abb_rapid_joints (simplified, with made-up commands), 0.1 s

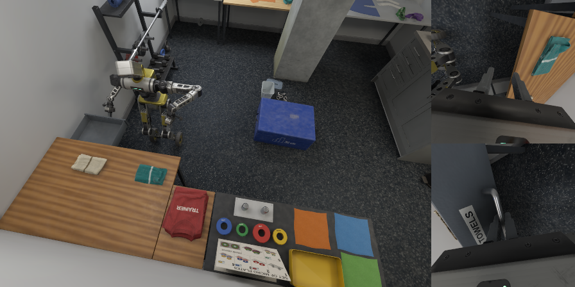R joints -58 14 34 107 -88 28 -160, 185 -442 705, 75 0 -66, -66 -1 -75, 10. L joints 84 95 -77 129 -88 71 -62, 371 332 1000, 37 -19 -91, 91 -9 39, 40. Torso joints 401. Base. Camera 1192 853 2361, -48 -6 -87, -17 99 2
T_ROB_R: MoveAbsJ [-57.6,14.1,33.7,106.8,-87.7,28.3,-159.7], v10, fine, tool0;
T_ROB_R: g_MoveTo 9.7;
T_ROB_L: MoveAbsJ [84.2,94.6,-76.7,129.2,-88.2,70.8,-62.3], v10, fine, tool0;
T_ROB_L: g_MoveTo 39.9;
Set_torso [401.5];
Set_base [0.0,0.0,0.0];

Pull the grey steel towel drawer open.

T_ROB_R: MoveAbsJ [-58.6,11.3,35.4,107.7,-87.6,30.6,-161.1], v150, fine, tool0;
T_ROB_R: g_MoveTo 0.0;
T_ROB_L: MoveAbsJ [84.2,95.0,-76.6,129.3,-88.0,70.8,-62.5], v20, fine, tool0;
